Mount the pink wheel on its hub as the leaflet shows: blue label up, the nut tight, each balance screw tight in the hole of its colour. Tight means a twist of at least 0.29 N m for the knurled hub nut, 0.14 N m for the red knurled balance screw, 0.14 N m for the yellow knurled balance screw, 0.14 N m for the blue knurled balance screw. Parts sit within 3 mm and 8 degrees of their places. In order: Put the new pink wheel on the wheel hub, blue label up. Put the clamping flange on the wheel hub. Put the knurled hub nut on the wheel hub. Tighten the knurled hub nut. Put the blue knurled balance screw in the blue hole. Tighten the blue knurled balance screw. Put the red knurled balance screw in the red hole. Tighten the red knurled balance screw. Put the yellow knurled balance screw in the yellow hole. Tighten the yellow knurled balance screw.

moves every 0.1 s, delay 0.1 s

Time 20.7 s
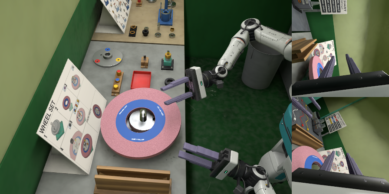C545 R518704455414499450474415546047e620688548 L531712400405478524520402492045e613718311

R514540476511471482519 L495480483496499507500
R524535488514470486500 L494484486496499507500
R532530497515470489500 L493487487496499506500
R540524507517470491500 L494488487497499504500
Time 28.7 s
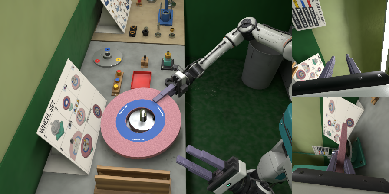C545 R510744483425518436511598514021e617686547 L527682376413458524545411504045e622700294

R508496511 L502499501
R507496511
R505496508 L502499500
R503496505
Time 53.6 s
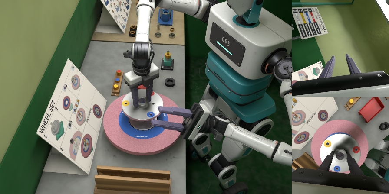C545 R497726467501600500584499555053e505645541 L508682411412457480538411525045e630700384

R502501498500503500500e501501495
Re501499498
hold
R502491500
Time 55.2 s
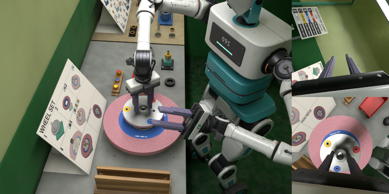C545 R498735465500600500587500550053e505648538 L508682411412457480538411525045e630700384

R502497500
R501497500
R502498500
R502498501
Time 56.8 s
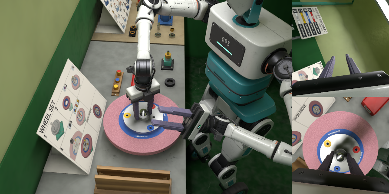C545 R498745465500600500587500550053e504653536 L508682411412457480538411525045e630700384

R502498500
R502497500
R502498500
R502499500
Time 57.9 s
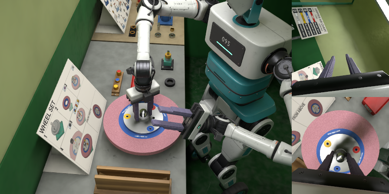C545 R498746465500600500587500550053e503654536 L509682411412457480538411525045e630700384

hold
hold
hold
hold
hold
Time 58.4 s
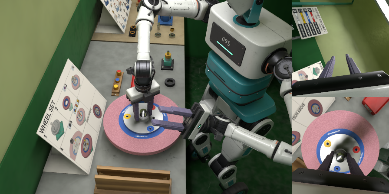C545 R498746465500600500587500550053e503654536 L509682412412457480538411525045e630700384

hold
hold
R500501503500499500500
R497489507499495500500
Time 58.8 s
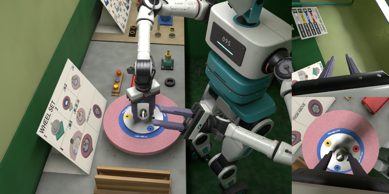C545 R498745465500600500587500549067e504654536 L509682412412457480538411525045e630700384

R492475513498490499500
R489470528497482497500
R491474542496474495521
R500483553495470494500
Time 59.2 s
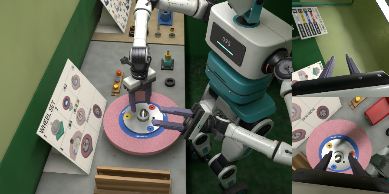C545 R495737471502600497578501563067e501650546 L509682411412457480538411525045e630700384

R512493558495468493500
R522503559497467493500
R529510557498467493500
R533516555499467492500
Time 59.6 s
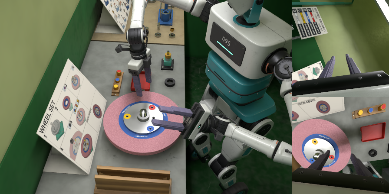C545 R501733498515599493535501594088e499652574 L509682412412457480538411525045e630700384

R535520553500467491500e506515536
R537523552501467491500
R537526550502467492500
R536529549503467492500
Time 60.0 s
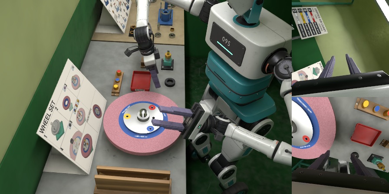C545 R516742521527596503486501599088e502659591 L509682412412457480538411525045e630700384

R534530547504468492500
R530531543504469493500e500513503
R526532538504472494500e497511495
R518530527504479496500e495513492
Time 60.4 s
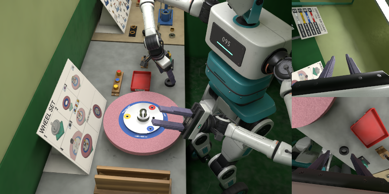C545 R530756541532592522442501581088e503666596 L509682412412457480538411525045e630701384

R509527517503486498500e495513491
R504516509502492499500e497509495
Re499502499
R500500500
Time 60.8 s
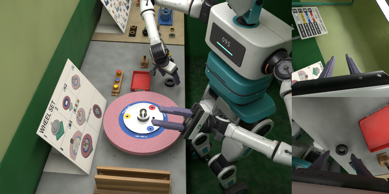C545 R534765548530590531428500569088e501671593 L509682412412457480538411525045e630701384

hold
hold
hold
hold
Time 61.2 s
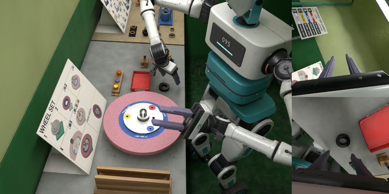C545 R534765548530590531428500569088e501671593 L509682412412457480538411525045e630701384

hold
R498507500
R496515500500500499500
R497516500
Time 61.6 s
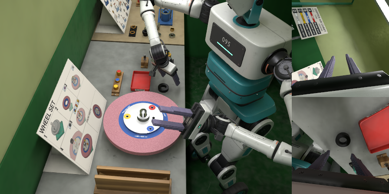C545 R533767548530590531428500569088e501672593 L509682412412457480538411525045e630701384

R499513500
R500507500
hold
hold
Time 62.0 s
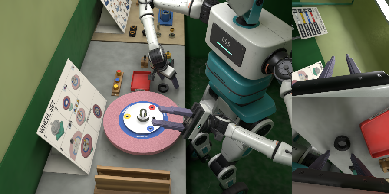C545 R533771548531590531428500569088e501675591 L509682412412457480538411525045e630701384

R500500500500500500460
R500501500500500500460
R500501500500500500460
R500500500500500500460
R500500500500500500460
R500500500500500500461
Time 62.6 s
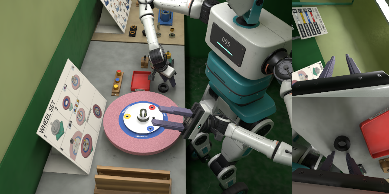C545 R533772548531590531428500569039e501675591 L509682412412457480538411525045e630701384

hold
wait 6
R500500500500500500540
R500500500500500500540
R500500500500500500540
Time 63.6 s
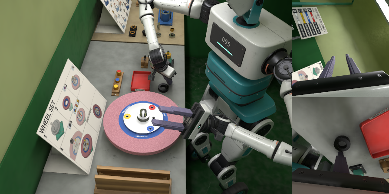C545 R533772548531590531428500569000e501675591 L509682412412457480538411525045e630701384

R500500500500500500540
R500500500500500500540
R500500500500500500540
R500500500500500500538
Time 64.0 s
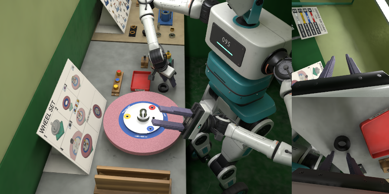C545 R533772548531590531428500569061e501675591 L509682412412457480538411525045e630701384

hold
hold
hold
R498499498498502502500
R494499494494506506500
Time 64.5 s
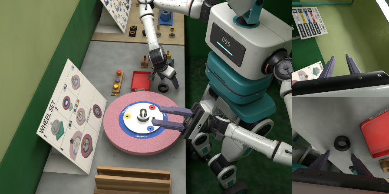C545 R533772548531590531428500569088e501675591 L509682412412457480538411525045e630701384

R491498490492508509500e507494518
R490499489491509510500e507493515
R490501489491509511500e508497517
R490502489491509511500e508500516
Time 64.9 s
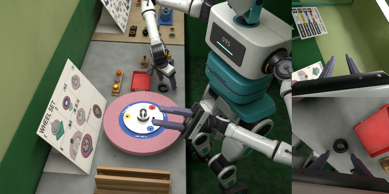C545 R529771544522596519436500577088e503673598 L509682412412457480538411525045e630700384

R491502489492509511500
R491501489493509511500
R493503491494507509500
R494503493495505507500
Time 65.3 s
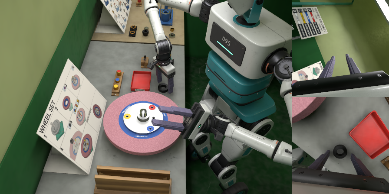C545 R525772539508600505447500585088e506673603 L509682412412457480538411525045e630700384

R496502495497504505500
R498501498
hold
hold
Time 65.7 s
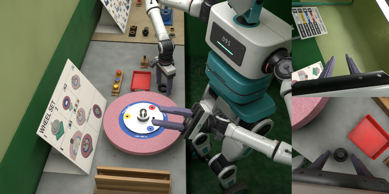C545 R524773537500600500452500588088e506675604 L509682412412457480538411525045e630700384

R500500500500500500460
R500500500500500500460
R500500500500500500460
R500500500500500500460
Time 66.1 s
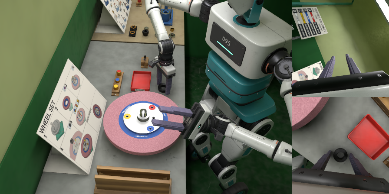C545 R523773537500600500452500588065e507675604 L509682412412457480538411525045e630700384

R500500500500500500460
R500500500500500500490
R500500500500500500490
R500500500500500500490
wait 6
R499490499500496500500
R497480498500490500500
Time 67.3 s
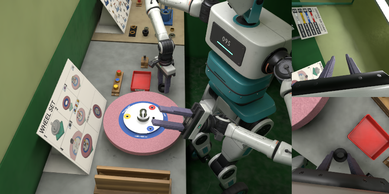C545 R523773537500600500452500588055e507675604 L509682412412457480538411525045e630700384

R493474496500479500500
R489471493500468500500
R486468487500459500500
R485467481500454500500
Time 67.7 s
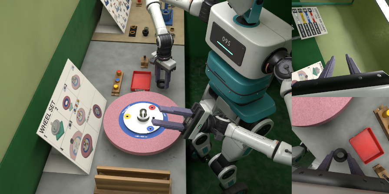C545 R520763535500600500428500569055e508670605 L509682412412457480538411525045e630700384

R485468477500451500500
R485470473500450501500
R486473470500450501500e490481473
R486475468500450500500
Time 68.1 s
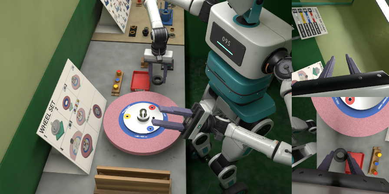C545 R514749526500600500400500504055e504663598 L509682412412457480538411525045e630700384

R487476466500450500500
R488478464499449500500
R488481463499449501500e493492467
R488483462500450501500e494492465
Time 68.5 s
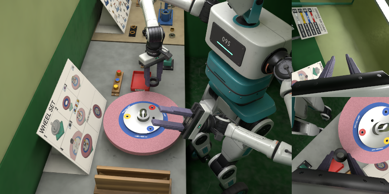C545 R508738511501600500425501434055e500657584 L509682412412457480538411525045e630701384

R489484461500450501500e495496464
R490486460500450500500e496499464
R490488460499450500500e498501463
R491490459499450500500e500501463
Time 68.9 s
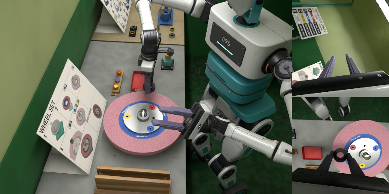C545 R503732494501600500491501400055e498656568 L509682412412457480538411525045e630700384

R491492458499449501500
R491494459499450501500
R492499462499454501500
R493504467499460501500
